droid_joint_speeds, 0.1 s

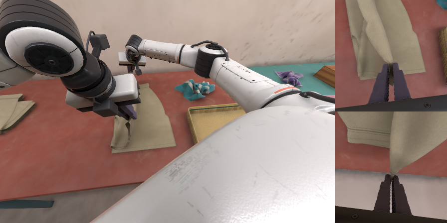R joints 84 24 -85 54 -122 53 -122, 787 -221 925, 69 0 -73, 24 94 22, 5. L joints 97 10 -79 109 85 -89 72, 386 -74 1001, 24 -22 -95, -46 -89 9, 10. Torso joints 325. Base. Head -35 50. Camera 133 -44 1289, 53 -37 -77, -57 -82 0

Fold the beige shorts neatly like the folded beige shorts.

[-0.06, 0.14, -0.02, 0.14, -0.03, -0.05, 0.03, 0.97, 0.01, -0.31, -0.23, -0.18, -0.03, 0.09, 0.13, 0.96, -0.004, 0.000, 0.000, 0.00, 0.00, 0.00]
